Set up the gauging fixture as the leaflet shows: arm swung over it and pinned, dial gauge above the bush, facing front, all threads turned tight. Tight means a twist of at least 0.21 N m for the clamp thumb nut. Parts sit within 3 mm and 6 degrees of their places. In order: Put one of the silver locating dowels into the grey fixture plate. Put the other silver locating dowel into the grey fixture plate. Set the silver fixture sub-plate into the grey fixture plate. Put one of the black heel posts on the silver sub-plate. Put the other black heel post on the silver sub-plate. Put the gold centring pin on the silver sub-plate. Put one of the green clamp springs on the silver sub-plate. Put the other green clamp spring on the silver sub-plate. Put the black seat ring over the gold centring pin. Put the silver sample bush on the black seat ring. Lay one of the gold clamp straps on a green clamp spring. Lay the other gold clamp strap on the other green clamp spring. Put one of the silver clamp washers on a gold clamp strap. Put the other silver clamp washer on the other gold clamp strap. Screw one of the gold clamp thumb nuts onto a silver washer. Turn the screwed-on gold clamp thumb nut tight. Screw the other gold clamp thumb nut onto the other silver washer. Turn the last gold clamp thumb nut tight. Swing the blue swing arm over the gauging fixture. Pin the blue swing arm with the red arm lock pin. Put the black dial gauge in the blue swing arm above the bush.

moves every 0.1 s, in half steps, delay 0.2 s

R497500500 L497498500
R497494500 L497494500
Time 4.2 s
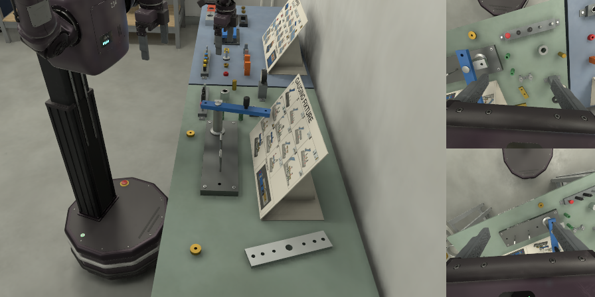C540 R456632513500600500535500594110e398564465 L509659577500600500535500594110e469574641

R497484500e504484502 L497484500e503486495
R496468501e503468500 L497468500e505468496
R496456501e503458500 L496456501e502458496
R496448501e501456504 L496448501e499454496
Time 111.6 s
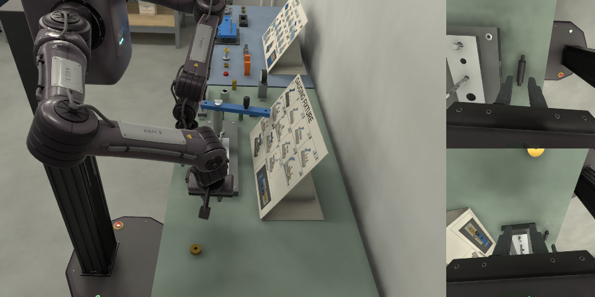C540 R500700428503591542400500506030e439599371 L480712480501600500400501503030e495608544

L501424538503458500500e510456534
L503432550503448500500e509432536
R497500505 L503442560504442499500e508428540
R490504519503500500500 L504454570504440499500e500436547
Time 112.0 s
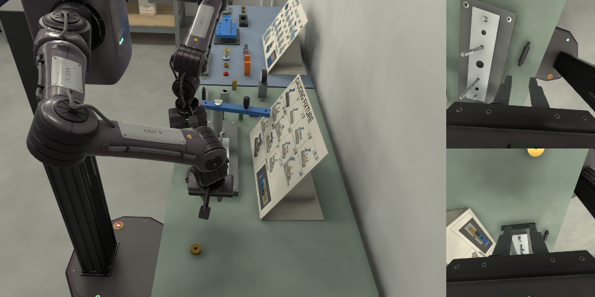C540 R500700429503591542400500506030e439599371 L481695488500600502404501472030e497597552

R482508538507502499500 L503466578503438497500e496456561
R473516564512502498500 L505476584503438497500e492480572
R464522588516502497500 L506484586503438497500e488476570
R457526601519502497500 L505492587505438496500e485472567
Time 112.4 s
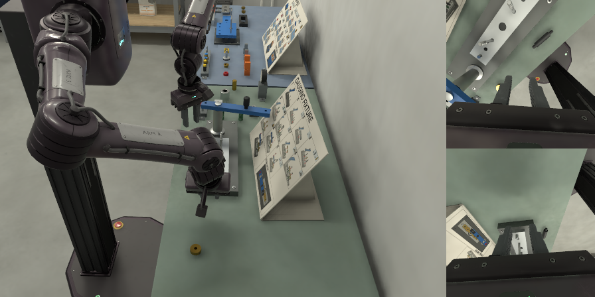C540 R497702436503588547400500507030e440601371 L482687504500600504427503431030e497587566

R453528607519504497500 L504498586505440496500e481484565
R453532607519504497500 L505502584505440496500
R455534605520504499500 L506504586505438496500
R462530595520502499500e534540521 L505504587503438495500
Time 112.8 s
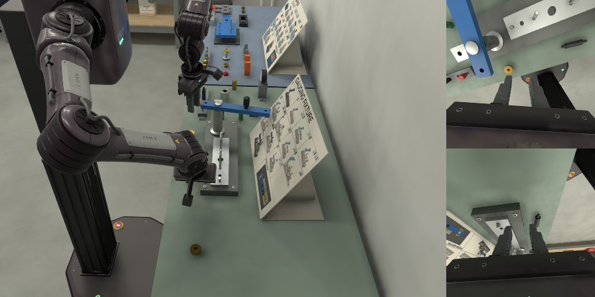C540 R487709459506581559400500509030e444607373 L484687523500600507467507406030e492583582

R468528577519502497500e528536521 L505504587503440495500
R478524552513502497500 L505504587503440495500
R486520530509502498500 L505504584505440493500
R492512512 L505502584505440493500
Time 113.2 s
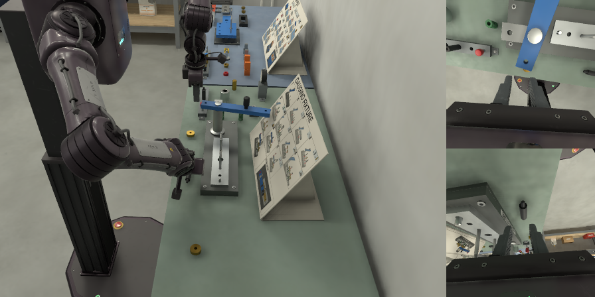C540 R481715476507572569401500511030e449615378 L485688542500600510513510401030e483584600

L505502584504440492500
R500498500502500499500 L504506586504440492500
R498498501 L505508584504440492500
L505510584504438492500
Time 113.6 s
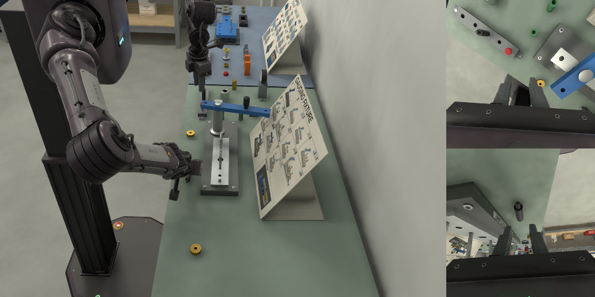C540 R480717477508571570401500511030e449616378 L486689560500599512557510418030e469587615

L507514583504438492500
L505520581504440492500
L504526577505442491500
L503534566504448492500
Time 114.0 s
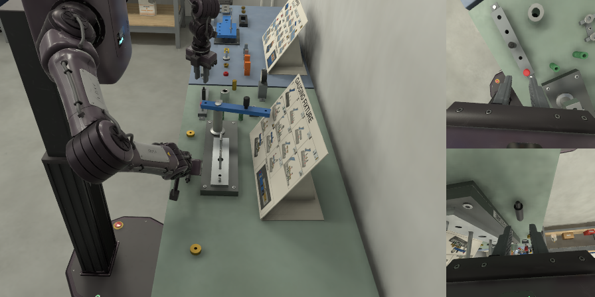C540 R480717477508571570401500511030e449617378 L488692579500599515588507454030e453590624

L502538553502456490500
L501538536502464493500
L501534520502472496500e500518503
L499526508502482496500
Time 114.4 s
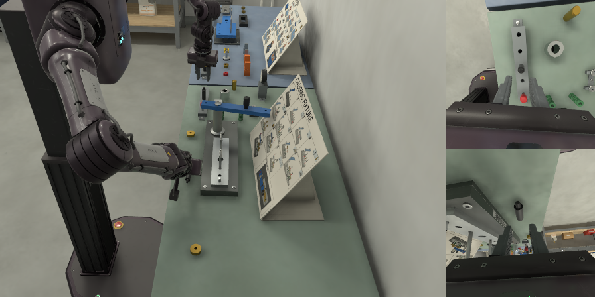C540 R480717478508571570401500511030e449617378 L489700591500599517599502487030e447594627

L498520504502488496500
hold
hold
hold
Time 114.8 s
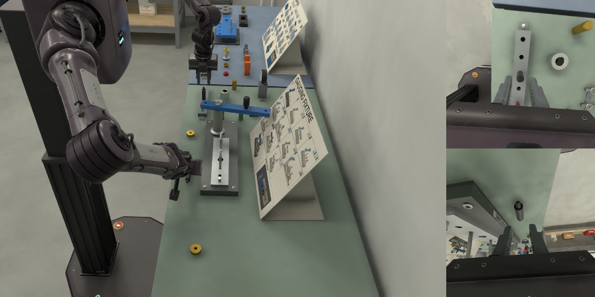C540 R480717477508571570401500511030e449617378 L489705593500598518600500498030e447596627

hold
R499500498
R499500496 L497498497
L499498496
R497500497
hold
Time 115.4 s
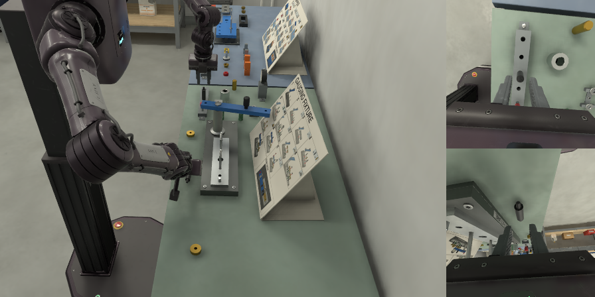C540 R480717477508571570401500511030e449616378 L489705592500598518600500497030e448596626

L497500500
R497500500
R497514497
R496530495
R496536495
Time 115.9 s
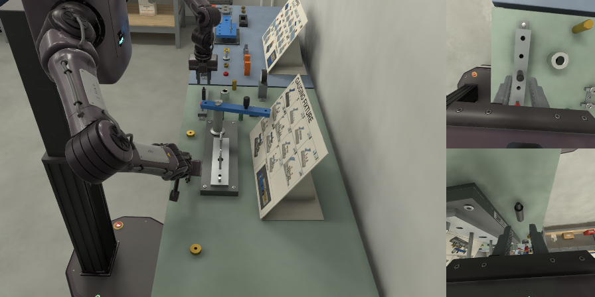C540 R480718477508571570401500511030e449617378 L489705592500598518600500497030e448596626

R499534496500502500470
R499524496
R499510498
hold
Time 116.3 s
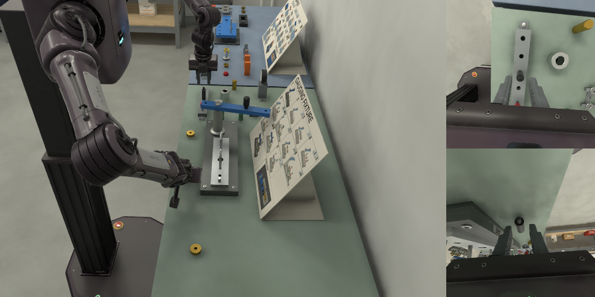C540 R480725476508571570401500512030e451621381 L489705592500598518600500497030e448596626

hold
hold
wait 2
R499486498 L497510500
R499474498499498498500 L496526498
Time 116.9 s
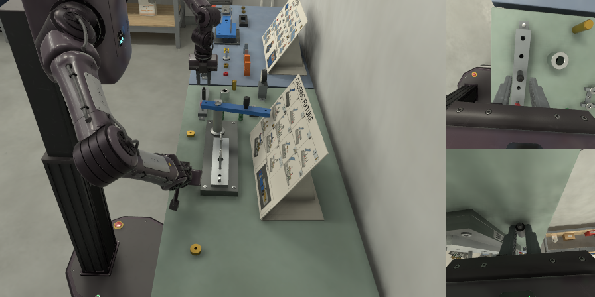C540 R480726476509571570401500512015e451621381 L489705592500598518600500497030e448596626

R500472500496494493500 L496538498
R500476500496490485500 L497542500
R503476497492484475500 L497538500
R506474498489476465500 L499528498500500500470
